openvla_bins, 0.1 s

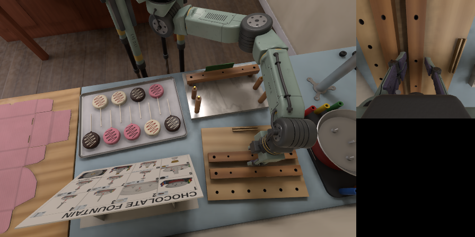R 272 131 624, 4 40 92, -3 -92 40, 44. Base. Camera 694, -4 -40 -92

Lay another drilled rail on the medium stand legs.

128 128 130 128 128 128 93 128 128 128
